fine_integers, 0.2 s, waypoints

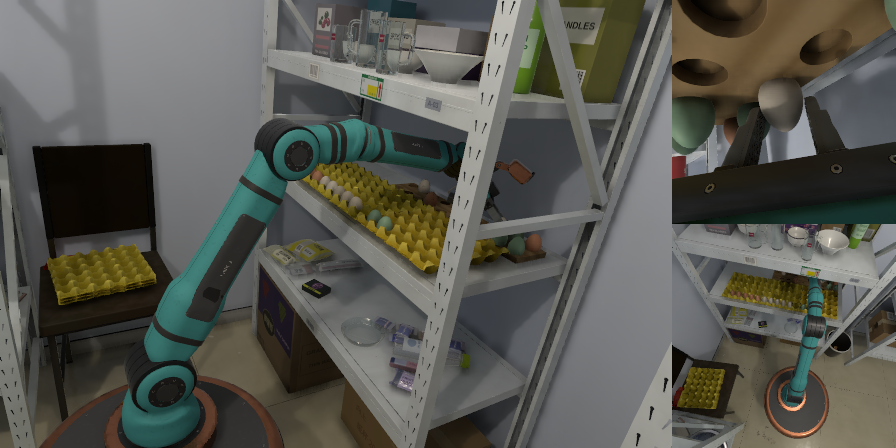R 252 -933 948, -35 -62 -71, 87 -49 0, 42. Base. Camera -827 -140 1410, 89 -24 -39, -22 -97 10
25224,-93305,94774,22362,13138,-9265,4181,0,0,0

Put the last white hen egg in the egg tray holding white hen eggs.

25213,-93376,94793,22366,13144,-9259,3882,-23,-1,0
